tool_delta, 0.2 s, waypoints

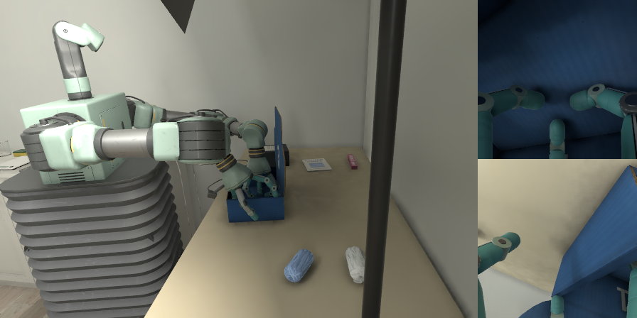R 20 431 810, 50 86 -13, 22 2 97, 102, tips 0 -56 146, 50 26 147, -57 33 146. L 40 488 989, 2 98 -18, -2 18 98, 32, tips 0 24 131, 21 -12 133, -21 -12 133. Base. Camera 1273, -3 32 95, 100 9 0

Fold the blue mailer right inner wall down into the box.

R509495513505507497485t500500500i492494500m547480492 L504511521503502499518t500527510i500500500m500500500 B500500500
